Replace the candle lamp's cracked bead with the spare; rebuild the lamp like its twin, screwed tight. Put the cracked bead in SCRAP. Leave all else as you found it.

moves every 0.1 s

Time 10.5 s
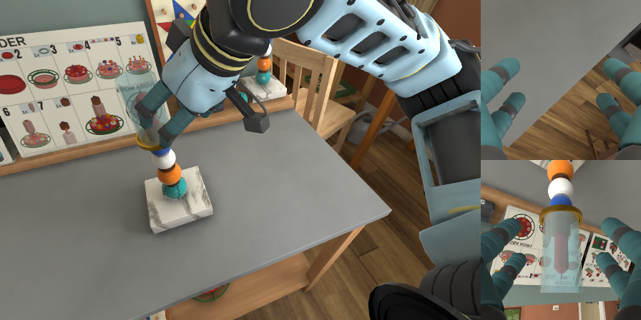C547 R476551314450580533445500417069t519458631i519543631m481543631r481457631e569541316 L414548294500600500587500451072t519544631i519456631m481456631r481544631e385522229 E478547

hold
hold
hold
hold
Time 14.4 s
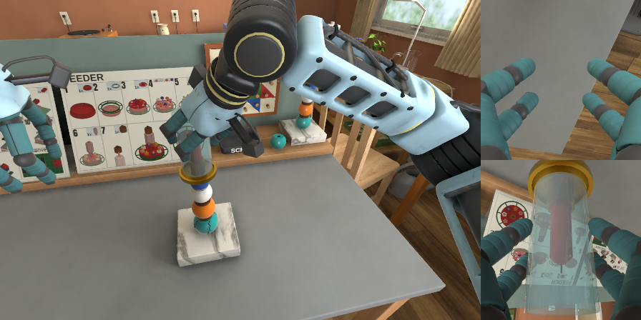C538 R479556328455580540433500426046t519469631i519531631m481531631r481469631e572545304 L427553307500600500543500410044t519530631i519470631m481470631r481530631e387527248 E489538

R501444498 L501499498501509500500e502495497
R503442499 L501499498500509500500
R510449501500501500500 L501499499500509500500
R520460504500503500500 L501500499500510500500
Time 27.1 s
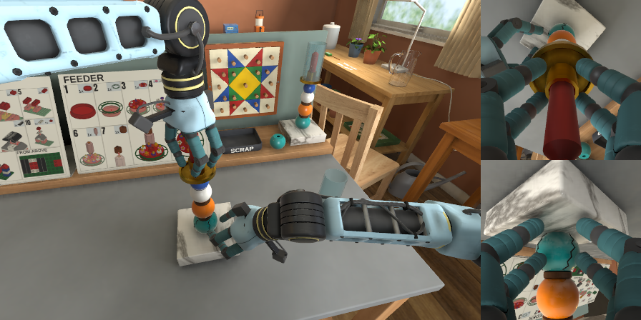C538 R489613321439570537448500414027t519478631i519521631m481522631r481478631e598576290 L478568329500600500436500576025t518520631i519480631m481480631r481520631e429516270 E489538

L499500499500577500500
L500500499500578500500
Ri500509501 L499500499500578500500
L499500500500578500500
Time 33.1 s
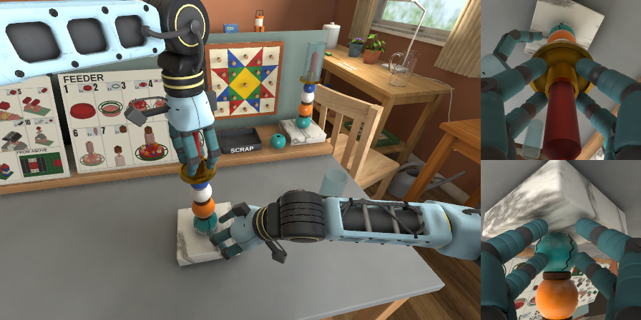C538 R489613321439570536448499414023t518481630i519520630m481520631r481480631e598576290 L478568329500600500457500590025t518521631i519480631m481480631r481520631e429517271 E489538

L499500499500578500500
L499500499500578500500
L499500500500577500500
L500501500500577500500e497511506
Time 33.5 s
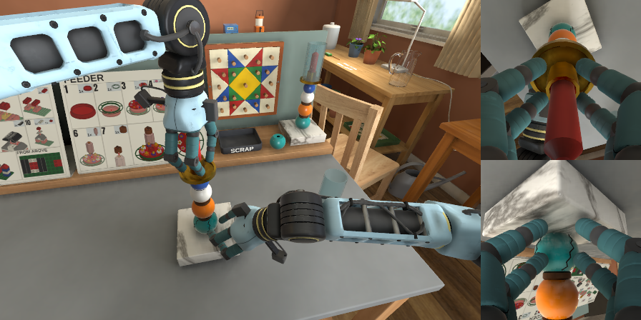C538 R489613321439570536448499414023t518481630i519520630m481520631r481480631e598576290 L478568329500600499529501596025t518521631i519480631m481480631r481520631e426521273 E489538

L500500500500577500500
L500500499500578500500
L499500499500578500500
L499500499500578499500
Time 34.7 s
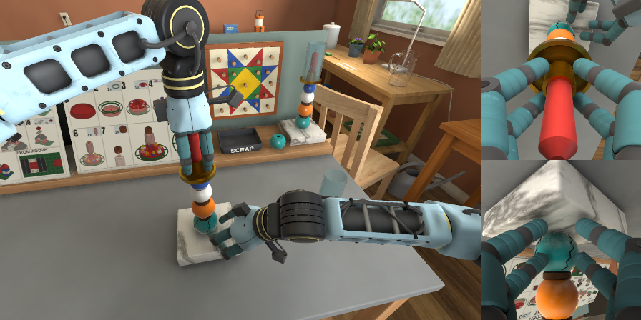C538 R489613321439570536448499414023t518481630i519520630m481520631r481480631e598576290 L478568329500600500530500405021t518518631i519482631m481482631r481518631e424531278 E489538

L500500500500554500500t500495500i500505500m500506500r500495500
L500500499500532500500t500495500i500505500m500506500r500495500
Lt500495500i500505500m500502500r500495500
L500500499t500499499i500503499m500503498r500498499
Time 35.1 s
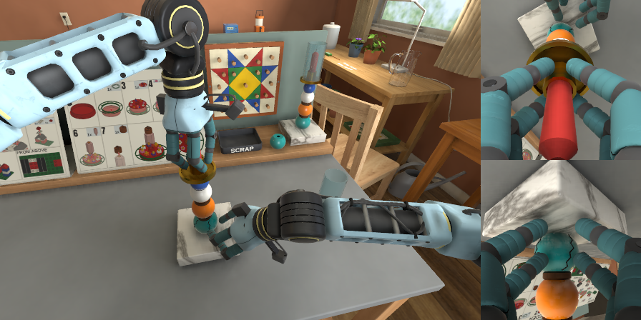C538 R489613321439570536448499414023t518481630i519520630m481520631r481480631e598576290 L478568329500600501474501403009t518512631i519487631m481488632r481512631e424532279 E489538

Lt500496497i500508496m500509495r500492496
Lt500492496i500514493m500516493r500487494
L500500499500496500500t500493497i500512494m500514494r500489495
L500499499500477500500t500493497i500512494m500514494r500489495e501495498
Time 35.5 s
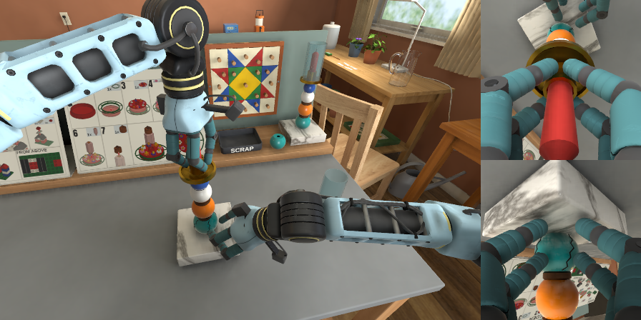C538 R489613321439570536448499414023t518481630i519520630m481520631r481480631e598576290 L478568329500600501472501404003t519509629i519490630m481491630r481508629e423532278 E489538

L500499499500455500500t500492497i500514494m500515493r500488494
L500499499500437500500
L500499499500428500500i500514494m500515493r500487494
L500499499500425499500t500492497m500515493
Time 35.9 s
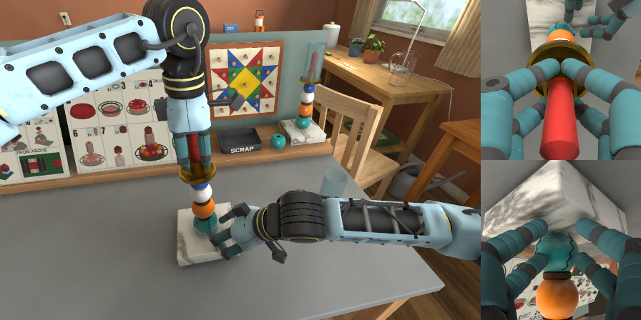C538 R489613321439570536448499414023t518481630i519520630m481520631r481480631e598576290 L478568329500600500527500404000t519508629i519491629m481492630r481508629e424531278 E489538

L499499499500424499500e502490496
L499498499500424500500
L499499499500424500500
L500499499500424500500t499493497i500514493m500515493r500487494
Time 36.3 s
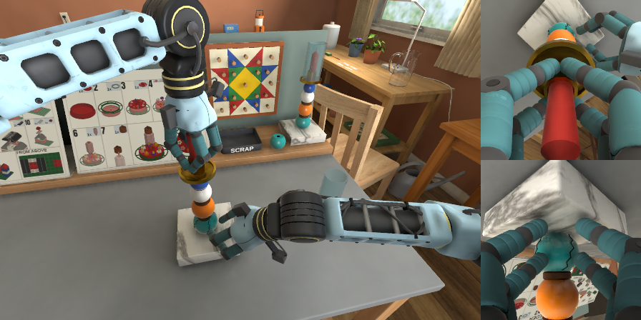C538 R489613321439570536448499414023t518481630i519520630m481520631r481480631e598576290 L478568329500600500589500455000t520507629i519492629m481492630r481508629e424527276 E489538

L500499498500425500500
L500498498500425500500e504488494
L500499499500425500500
L500499499500424500500
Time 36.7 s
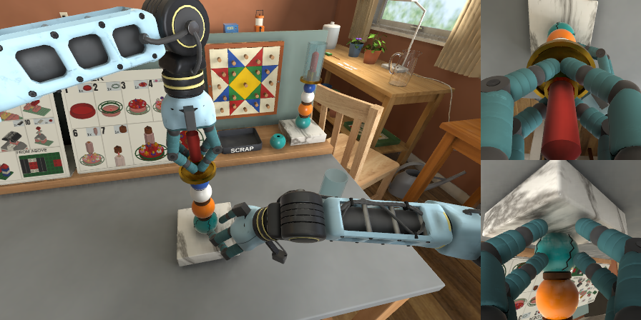C538 R489613321439570536448499414023t518481630i519520630m481520631r481480631e598576290 L478568329500600500594500534000t520507629i519492629m481493630r481508629e425524275 E489538

L500499499500424500500
L500499499500424501500
L500499499500425501500
L499499499500425500500e507487493
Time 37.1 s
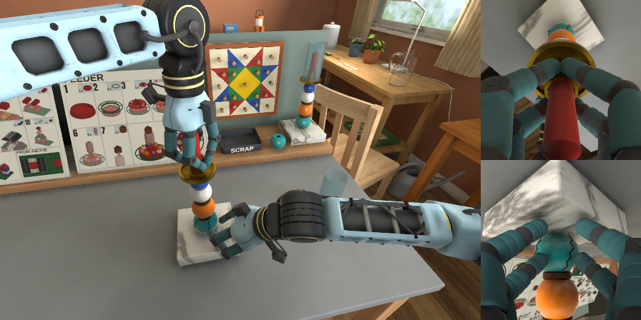C538 R489613321439570536448499414023t518481630i519520630m481520631r481480631e598576290 L478568329500600500538500592000t520507629i519492629m481493630r481508629e427521273 E489538

L499499499500425500500
L499499499500424500500
L499499499500424500500
L499499499500424500500
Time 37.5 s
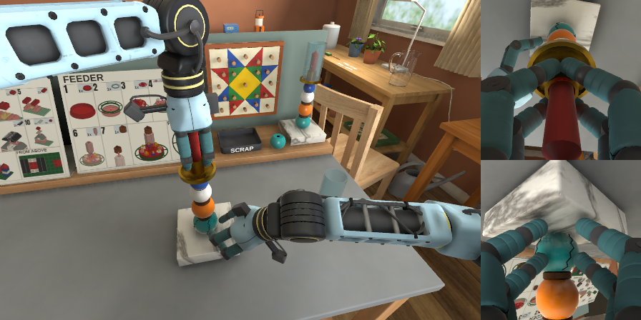C538 R488613321439570536448499414023t518481630i519520630m481520631r481480631e598576290 L478568329500600500458500591000t520507629i519492629m481493630r481508630e428517271 E489538

L499499499500424500500
L499499499500425500500
L499499498500425500500e512487491
L499499498500425500500
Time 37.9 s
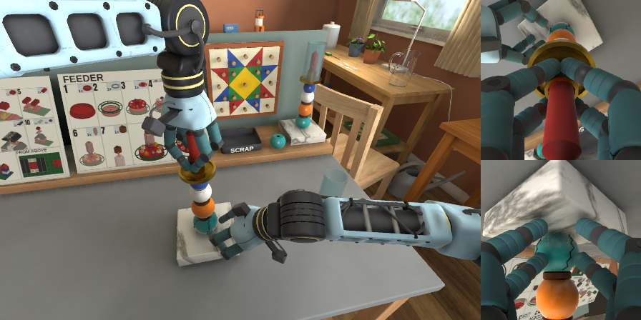C538 R488613321439570536448499414023t518481630i519520630m481520631r481480631e598576290 L478568329500600500409500541000t520507629i519492629m481493630r481508630e431514268 E489538

L499499498499428500500
L499499498499445500500t499497498i500508496m500508495r500492496
L499499498500469500500t499506501i500496500m500496500r500503500
L499499498500500500500t499512502i500489502m500488501r500511502
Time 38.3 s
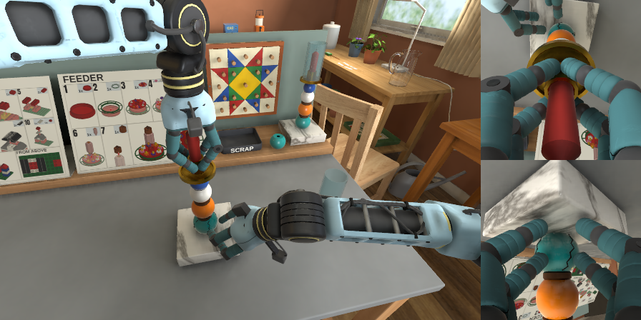C538 R489613321439570536448499414023t518481630i519521630m481520631r481480631e598576290 L478568329500600500405500468001t519508629i519491629m481491630r481508629e434511266 E489538

L499499498500526500500t499513502i500488502m500488501r500513502
L500499498500549500500t499510501i500488501m500488501r500513501
L499500500500564500500t500504500i500494500m500493500r500507500
L500500500500573500500i500499500m500498500r500502500
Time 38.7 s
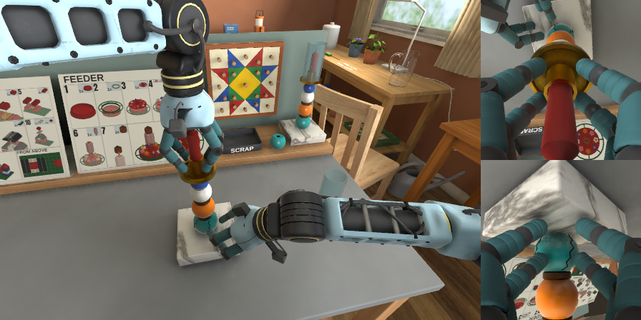C538 R489613321439570536448499414023t518481630i519520630m481520631r481480631e598576291 L478567329500600500400500507026t518521631i519479631m481479631r481521631e432512267 E489538

L499500500500576500500t500499500m500501500r500499500
L499500500500577500500e492511508
L500500500500577500500
L500500500500577500500
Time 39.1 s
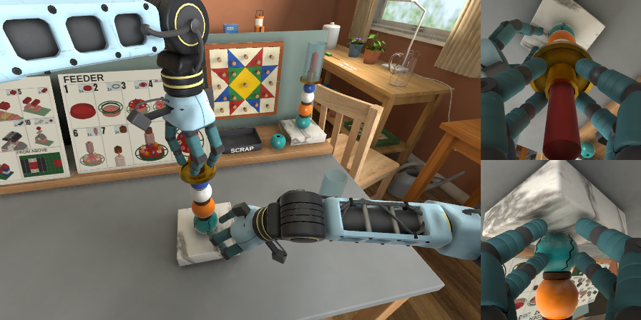C538 R489613321439570536448499414023t518481630i519520630m481520631r481480631e598576290 L478567329500600500438500579024t518520631i519480631m481479631r481521631e429516270 E489538

L500500500500578500500
L499500499500578500500
L499500499500578500500
L499500499500577500500
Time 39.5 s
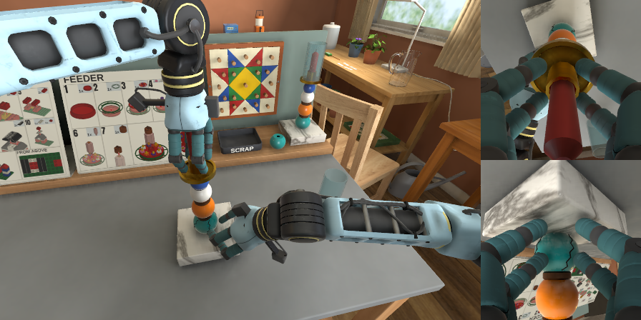C538 R489613321439570536448499414023t518481630i519520630m481520631r481480631e598576290 L478567329500600500518500598024t518520631i519480631m481480631r481521631e427520273 E489538

L500500500500577500500e496510505
L500500500500578500500
L500500500500578500500
L500500499500578500500
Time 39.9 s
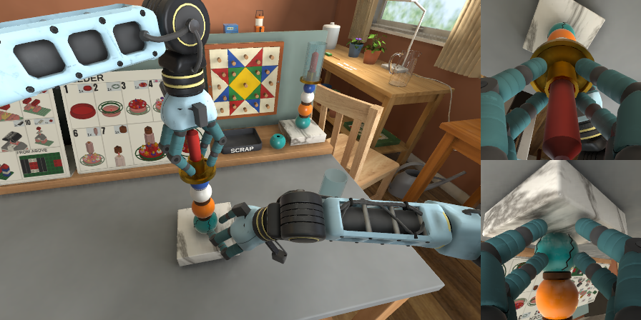C538 R489613321439570536448499414023t518481630i519520630m481520631r481480631e598576290 L478567329500600500586501551024t518520631i519480631m481480631r481520631e426524275 E489538

L500500499500578500500
L500500499500578500500
L499500500500577500500e497509504
L499500500500577500500
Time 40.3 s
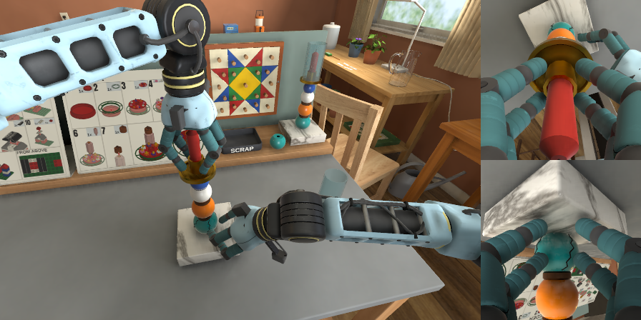C538 R489613321439570536448499414023t518481630i519520630m481520631r481480631e598576290 L478568329499600500598501480024t518520631i519480631m481480631r481520631e425527276 E489538

L499500500500577500500
L500500499500578499500
L500500500500578500500t500495500i500505500m500505500r500495500
L499500500500578500500
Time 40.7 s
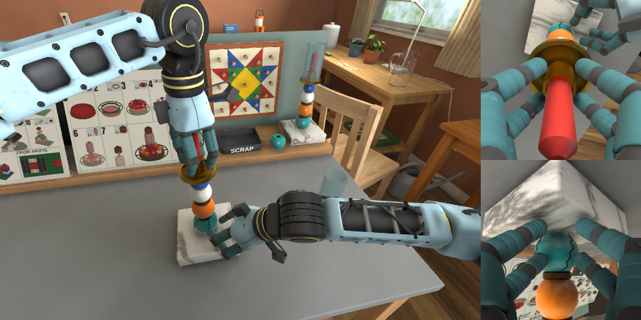C538 R489613321439570536448499414023t518481630i519520630m481520631r481480631e598576290 L478568329500600501540501408022t518519631i519481631m481480631r481520631e424530278 E489538

L500500500500574500500t500495500i500505500e501506503
L500500500500554500500t500495500i500505500m500505500r500495500
L500500499500531500500t500495500i500505500m500505500r500495500
Lt500495500i500505500
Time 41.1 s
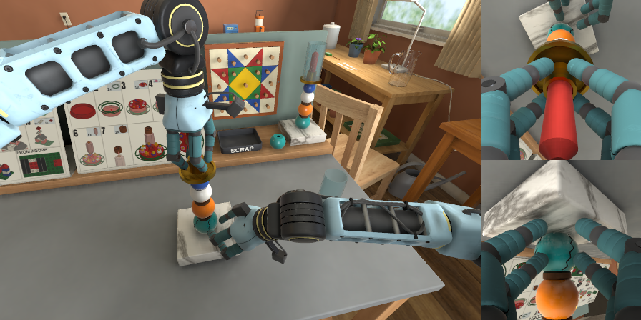C538 R489613321439570536448499414023t518481630i519520630m481520631r481480631e598576290 L478567329500600501476501403010t518512631i519487631m481486631r481514631e424532278 E489538

Lt500499500i500502500
Lt500497498i500506497m500506497r500494497
Lt500493496i500513494m500513494r500488494
L499500499500497500500t500490495i500517492m500517492r500484492
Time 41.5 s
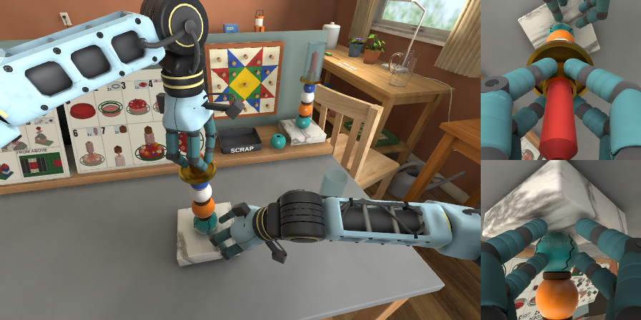C538 R489613321439570536448499414023t518481630i519520630m481520631r481480631e598576290 L478568329500600501473501404003t518509630i519490630m481489630r481510630e424532278 E489538

L499500499500478500500i500515493r500486494
L499499499500455500500
L499499499500437500500t500493497i500514493m500515493r500487494
L499499499500428500500
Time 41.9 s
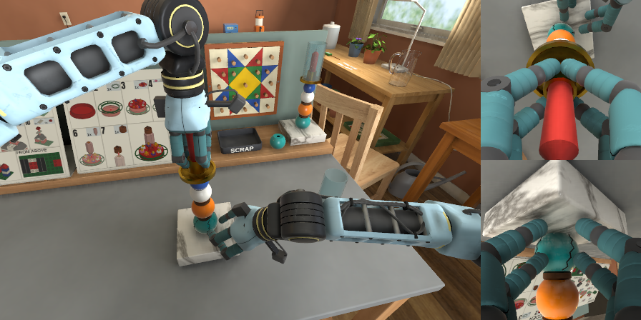C538 R489613321439570536448499414023t518481630i519520630m481520631r481480631e598576290 L478568329500600501508501400000t519507629i519492630m481490630r481508629e424531278 E489538

L499499499500425500500
L499499499500424500500r500487494e503490496
L499499499500424500500
L499499499500424500500
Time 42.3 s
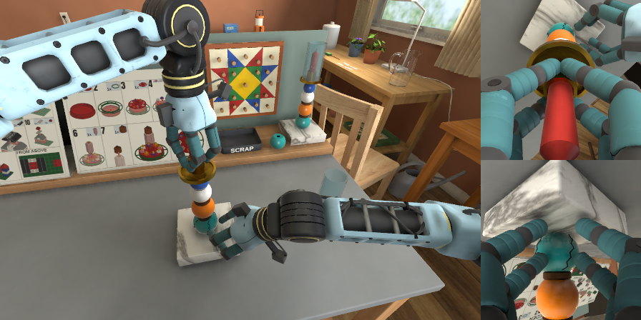C538 R489613321439570536448499414023t518481630i519520630m481520631r481480631e598576290 L478568329500600500571500430000t519507629i519492629m481491630r481508629e424528277 E489538

L499499498500424500500
L499499498500424500500
L499499498500424500500e503489494
L499499498500424500500
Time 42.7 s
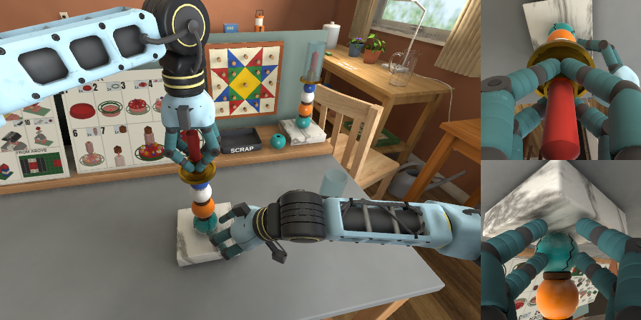C538 R489613321439570536448499414023t518481630i519521630m481520631r481480631e598576290 L478568329500600500599500514000t519507629i519493629m481491629r481508629e425526275 E489538

L499499498501423500500
L500499498500423500500
L500499498500424500500
L500499498500424500500e506488494
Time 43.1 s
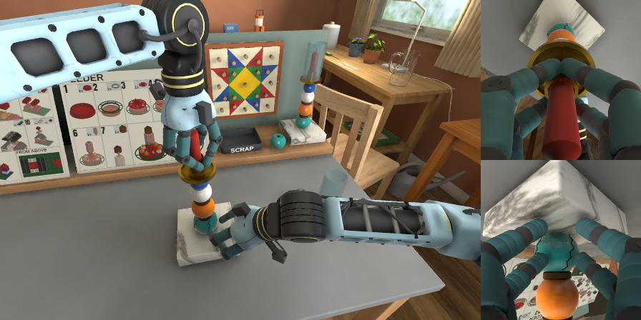C538 R489613321439570536448499414023t518481630i519520630m481520631r481480631e598576290 L478568329500600500565500576000t519507629i519493629m481492629r481508629e426522274 E489538

L500499499500424500500
L500499499500424500500
L500499499500424500500
L499499499500424500500
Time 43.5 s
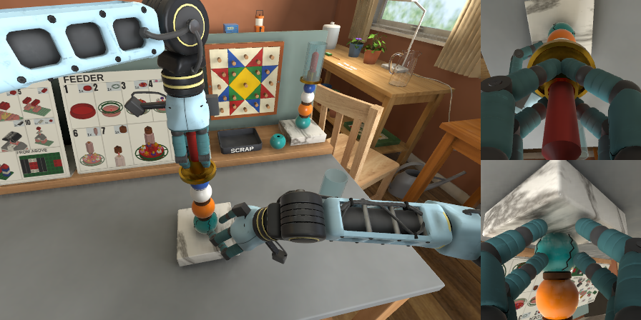C538 R489613321439570536448499414023t518481630i519520630m481520631r481480631e598576290 L478568329500600500478500598000t519507629i519493629m481492629r481508630e428519271 E489538

L499499499500424500500e510487492
L499499499500424500500
L499499499499424500500
L499499499500424500500
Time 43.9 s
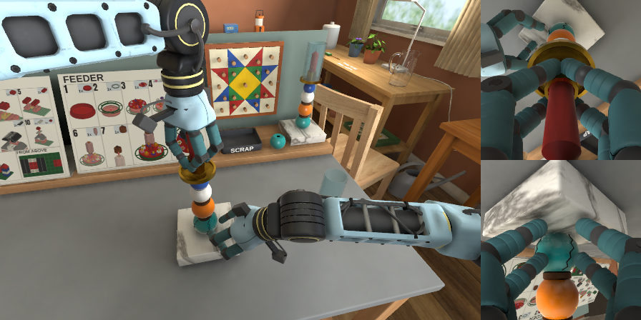C538 R489613321439570536448499414023t518481630i519520630m481520631r481480631e598576290 L478567329500600500413500550000t519507629i519493629m481492629r481508630e430515269 E489538

L499499499500425500500
L499499498500428500500
L499499499500446500500t499498499i500507496m500508496r500492496
L499499498500469500500t499507501i500496500m500497500r500503500
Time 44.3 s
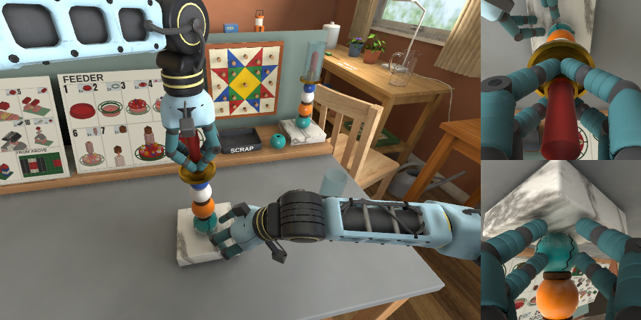C538 R488613321439570536448499414023t518481630i519520630m481520631r481480631e598576290 L478567329500600500403500475000t519507629i519493629m481491629r481508630e433511266 E489538

L499499498500500500500t499513502i500488501m500489501r500511501
L499499499500526500500t499513503i500487502m500489502r500512502
L500499499499549500500t500509502i500487502m500489502r500512502e494507506
L500500500500564500500t500503501i500494501m500494501r500506501
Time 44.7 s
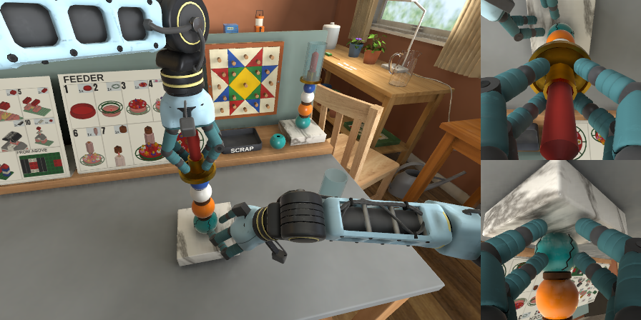C538 R489613321439570536448499414023t518481630i519520630m481520631r481480631e598576291 L478567329500600500401500489023t518520631i519481631m481481631r481519631e433512267 E489538

L500500500500573500500i500498500m500499500r500501500
L499501500500576500500i500501500
L499500499500577500500
L499500499500577500500
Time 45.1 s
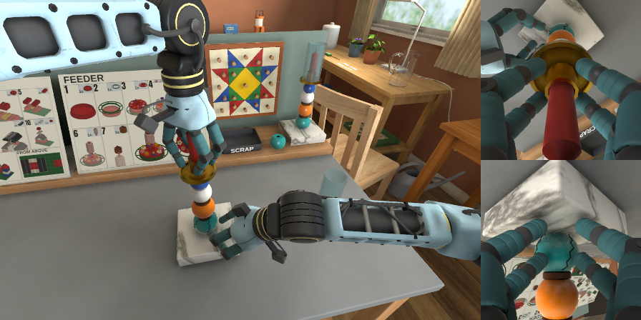C538 R489614321439570536448499414023t518481630i519520630m481520631r481480631e598576290 L478567329500600500417500555025t518521632i519479631m481479631r481521631e429516270 E489538

L500500500500578500500e494512507
L500500500500578500500
L500500500500578500500
L500500499500577500500
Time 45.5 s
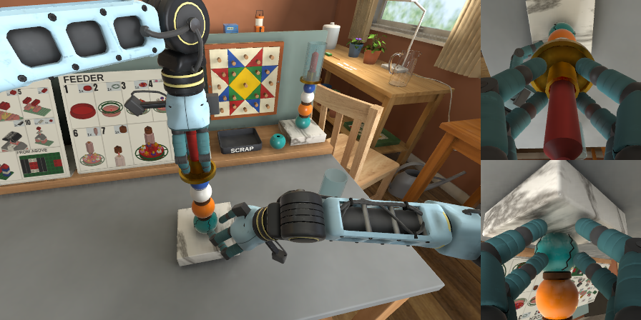C538 R489613321439570536448499414023t518481630i519520630m481520631r481480631e598576290 L478567329500600500497500600025t518521632i519480631m481480631r481520631e427519272 E489538

L499500499500577500500
L499500499500577500500
L499500500500578500500e496510505
L500500500500578500500
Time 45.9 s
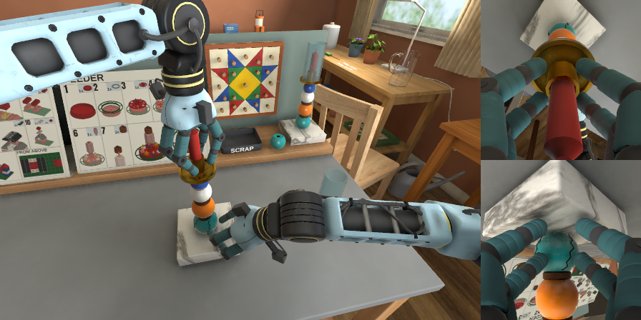C538 R489613321439570536448499414023t518481630i519520630m481520631r481480631e598576290 L478567329500600500573501569025t518520632i519480631m481480631r481520631e426523274 E489538

L500500500500578500500
L500500500500578500500
L500500499500578500500
L500500499500578499500
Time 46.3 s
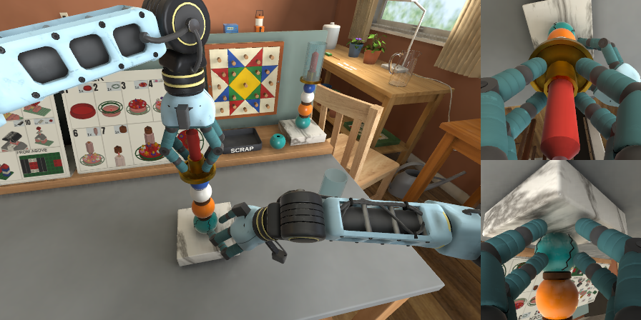C538 R489613321439570536448499414023t518481630i519520630m481520631r481480631e598576290 L478567329499600500600501490025t518520632i519480631m481480631r481520631e425526276 E489538

L499500499500577500500e497508504
L499500500500577500500
L499500500500577500500
L500500500500578500500t500494500i500505500m500505500r500495500
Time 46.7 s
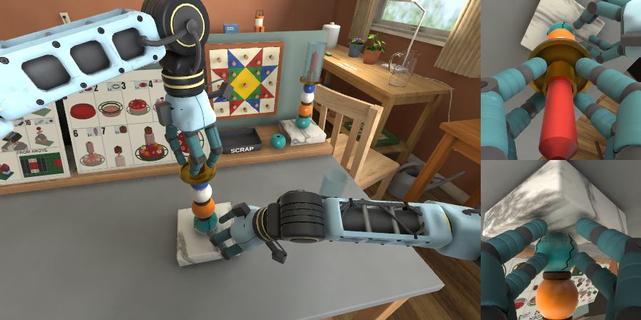C538 R489613321439570536448499414023t518481630i519520630m481520631r481480631e598576290 L478567329500600500567501426025t518520632i519480631m481480631r481520631e424529277 E489538

L499500500500578500500
L500500500500574500500t500494500i500505500m500505500r500495500
L500500499500554500500t500494500i500505500m500505500r500495500
L500500499500531500500t500494500i500505500m500505500r500495500
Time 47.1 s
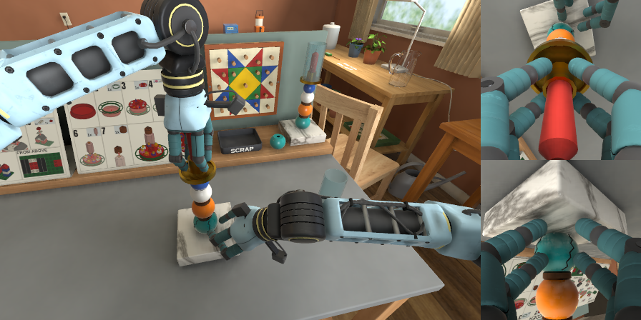C538 R489613321439570536448499414023t518481630i519520630m481520631r481480631e598576290 L478567329500600501491501400014t518514632i519485631m481484631r481516631e424532279 E489538

Li500505500m500505500r500495500
Lt500497499i500504499m500504499r500496499
Lt500494497i500508497m500508497r500493497
Lt500493496i500511495m500511495r500490495
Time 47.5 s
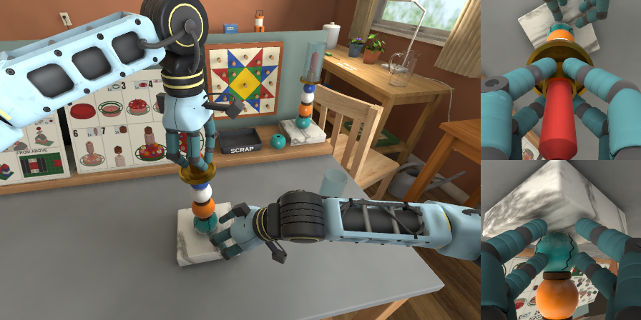C538 R489613321439570536448499414023t518481630i519520630m481520631r481480631e598576290 L478567329500600501473501404004t519508631i519489631m481488631r481510630e423533279 E489538

L499500499500496500500i500509496r500492496
L499499499500476500500t500494497i500511495m500512495r500490496e502495498
L499499499500452500500t500494497i500511495m500512494r500490495
L499499499500433500500t500493497i500512494m500513494r500489495
